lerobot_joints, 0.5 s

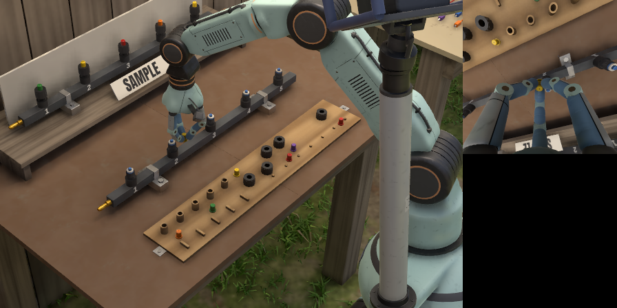R joints -14 31 83 -2 57 -22, 528 136 933, -1 0 -100, 79 61 0, 7, tips 0 -12 146, 10 5 146, -10 5 147. Torso joints 236. Base. Camera -495 1148 2109, 49 -57 -65, -75 -66 2
{"j1.pos": -14.2, "j2.pos": 30.7, "j3.pos": 83.2, "j4.pos": -2.5, "j5.pos": 57.1, "j6.pos": -22.0, "grip.pos": 5, "thumb_x.pos": 0.0, "thumb_y.pos": -12.1, "thumb_z.pos": 146.3, "index_x.pos": 9.8, "index_y.pos": 5.3, "index_z.pos": 146.4, "middle_x.pos": -9.8, "middle_y.pos": 5.5, "middle_z.pos": 146.5, "t1.pos": 236.0, "forward.pos": 0.0, "left.pos": 0.0, "turn_left.pos": 0.0}

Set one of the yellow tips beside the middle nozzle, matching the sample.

{"j1.pos": -13.7, "j2.pos": 35.6, "j3.pos": 72.6, "j4.pos": -2.4, "j5.pos": 62.5, "j6.pos": -28.5, "grip.pos": 0, "thumb_x.pos": 0.0, "thumb_y.pos": -2.1, "thumb_z.pos": 141.3, "index_x.pos": -3.8, "index_y.pos": -2.1, "index_z.pos": 138.3, "middle_x.pos": 3.5, "middle_y.pos": -2.2, "middle_z.pos": 138.3, "t1.pos": 236.0, "forward.pos": -0.2, "left.pos": 0.1, "turn_left.pos": 0.0}
